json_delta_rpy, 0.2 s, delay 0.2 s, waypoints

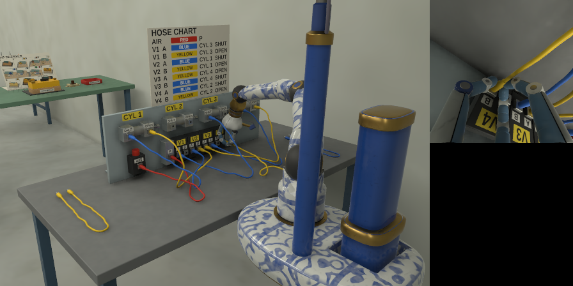R 662 -255 63, 34 0 -94, -15 99 -5, 8, tips 0 -17 146, 8 7 144, -5 8 143. Base. Camera -560 889 647, 71 -62 -33, -66 -75 0

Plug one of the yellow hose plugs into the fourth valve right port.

{"arm": {"position": {"x": 0.7, "y": 0.2, "z": 0.6}, "rotation": {"roll": 0.2, "pitch": -0.3, "yaw": -0.1}, "grip": 0.23, "thumb": {"thumb_x": 0.0, "thumb_y": -6.0, "thumb_z": 1.0}, "index": {"index_x": 11.0, "index_y": 4.4, "index_z": 2.6}, "middle": {"middle_x": -19.9, "middle_y": 4.6, "middle_z": 4.6}}, "base": {"forward": 0.2, "left": -0.1, "turn_left": 0.0}}
